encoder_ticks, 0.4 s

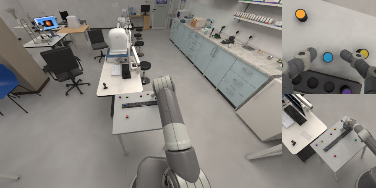R joints -15 64 -23 76 60 31 9, 835 52 52, 45 15 -88, 41 -91 5, 44, tips 0 -35 175, 30 122 160, 0 32 178, -30 122 160. Torso joints 827. Camera 21 163 898, 70 5 -72, 8 -100 0
1879,2777,1791,2918,2725,2400,2145,44,0,-35,175,30,122,160,0,32,178,-30,122,160,827

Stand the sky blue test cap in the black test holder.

1880,2779,1792,2917,2726,2400,2144,43,0,-35,176,30,125,157,0,31,178,-30,125,157,827
